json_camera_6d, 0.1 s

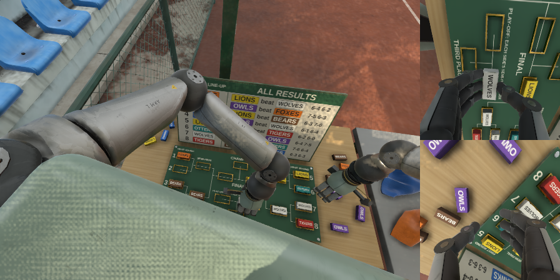R 462 196 720, -1 50 87, -82 49 -29, 36, tips 0 -28 145, 23 26 147, 0 26 147, -23 26 147. L 141 238 702, 0 49 87, 20 -85 48, 20, tips 0 19 144, 23 -19 146, 0 -19 146, -23 -18 146. Base. Head 20 60. Camera 799, 0 -49 -87
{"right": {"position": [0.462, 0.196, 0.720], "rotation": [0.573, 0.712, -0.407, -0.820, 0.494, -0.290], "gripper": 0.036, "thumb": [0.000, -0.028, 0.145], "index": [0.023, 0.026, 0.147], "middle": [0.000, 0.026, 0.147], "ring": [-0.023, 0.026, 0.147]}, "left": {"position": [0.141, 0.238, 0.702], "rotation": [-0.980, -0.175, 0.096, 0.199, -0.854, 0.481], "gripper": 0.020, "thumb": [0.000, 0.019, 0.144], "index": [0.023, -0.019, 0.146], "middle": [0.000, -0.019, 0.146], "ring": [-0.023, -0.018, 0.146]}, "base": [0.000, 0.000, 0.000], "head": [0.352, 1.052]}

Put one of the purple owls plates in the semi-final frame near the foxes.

{"right": {"position": [0.506, 0.197, 0.725], "rotation": [0.514, 0.749, -0.419, -0.858, 0.444, -0.258], "gripper": 0.036, "thumb": [0.000, -0.029, 0.145], "index": [0.023, 0.026, 0.147], "middle": [0.000, 0.026, 0.147], "ring": [-0.023, 0.026, 0.147]}, "left": {"position": [0.165, 0.242, 0.707], "rotation": [-0.983, -0.161, 0.086, 0.182, -0.856, 0.484], "gripper": 0.005, "thumb": [0.000, -0.005, 0.133], "index": [0.023, -0.004, 0.141], "middle": [0.000, -0.005, 0.141], "ring": [-0.023, -0.004, 0.141]}, "base": [0.000, 0.000, 0.000], "head": [0.350, 1.050]}
